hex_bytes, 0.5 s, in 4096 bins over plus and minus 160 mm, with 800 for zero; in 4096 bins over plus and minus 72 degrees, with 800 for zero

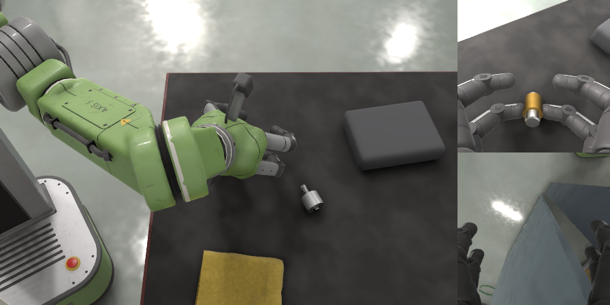R -987 428 -147, 0 100 0, 86 0 52, 126, tips 18 -74 147, 18 74 147, -18 74 147, -18 -74 147. L 26 567 403, 37 69 62, 86 0 -51, 37, tips 18 27 131, 18 -27 131, -18 -17 128, -18 16 128. Camera 590, -2 84 55, 100 2 0

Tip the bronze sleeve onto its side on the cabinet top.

8037FC8008008008000008008008008008008008008008008008008007A67FE7BB77A929862B41800800800800800800800800800800800800
